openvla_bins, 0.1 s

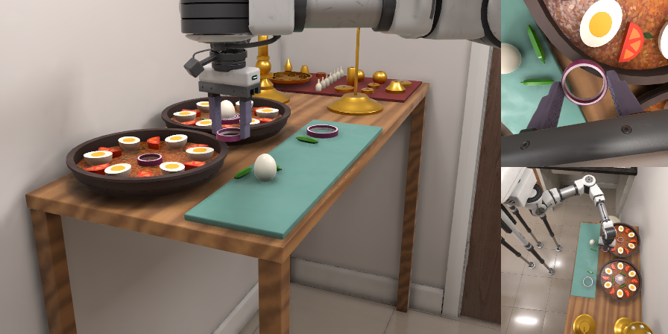R -38 -72 1156, 2 94 34, -84 -17 51, 55. Base. Camera 411, -2 -94 -35

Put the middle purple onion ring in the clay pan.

110 130 124 128 128 128 124 128 128 128
